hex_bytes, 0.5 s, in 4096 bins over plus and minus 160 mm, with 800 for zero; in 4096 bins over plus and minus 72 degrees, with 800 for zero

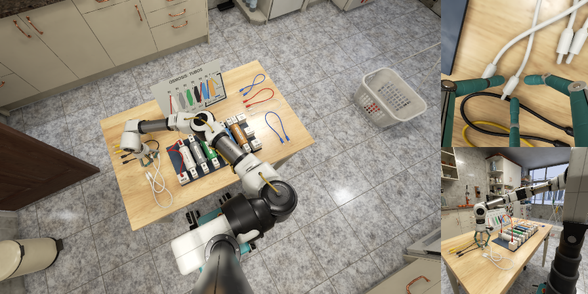R -406 1108 356, -3 100 7, -94 0 -33, 36, tips 0 -24 199, 21 12 199, -21 12 199. Base. Camera 1121, 0 93 36, 100 0 0

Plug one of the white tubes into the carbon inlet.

800800800800800800E278008708027AC7CD8018567CF801800800800
